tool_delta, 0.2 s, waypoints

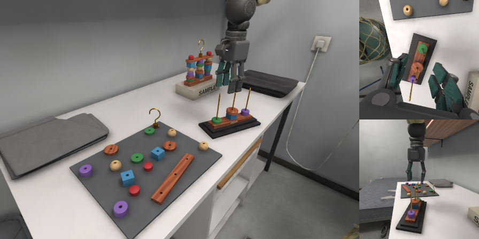R 173 241 637, 0 100 -1, -43 1 90, 57. Camera 1204, 1 52 86, 100 -1 0

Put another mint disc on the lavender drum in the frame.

R555493502500500504500
